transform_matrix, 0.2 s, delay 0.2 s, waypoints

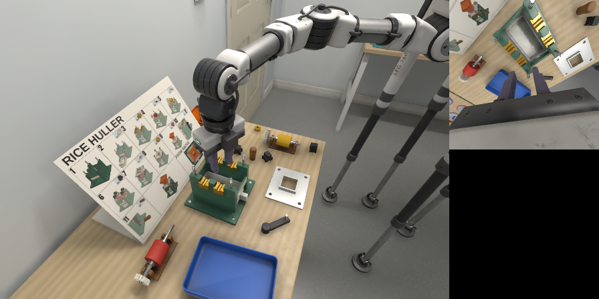R 892 136 191, -1 1 -100, -89 -46 1, 34. Base. Camera 961 520 614, -14 -71 -69, -97 22 -2
matrix: 0.457 -0.889 -0.014 0.892 -0.889 -0.457 0.006 0.136 -0.012 0.010 -1.000 0.191; gripper: 0.034
base: 0.000 0.000 0.000

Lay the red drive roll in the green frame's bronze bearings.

matrix: 0.457 -0.889 -0.007 0.892 -0.889 -0.457 0.000 0.136 -0.003 0.006 -1.000 0.191
base: 0.028 0.065 -0.061
